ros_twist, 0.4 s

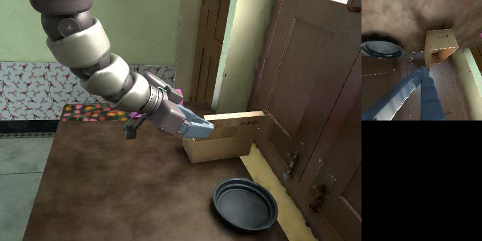R 742 -130 143, 84 0 -55, 0 100 0, 0. Camera 423 -595 516, 39 75 -53, 91 -40 10

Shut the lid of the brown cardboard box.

twist: {linear: {x: 0.018, y: 0.141, z: 0.012}, angular: {x: 0.00, y: 0.00, z: 0.00}}
gripper: {position: 0.000}
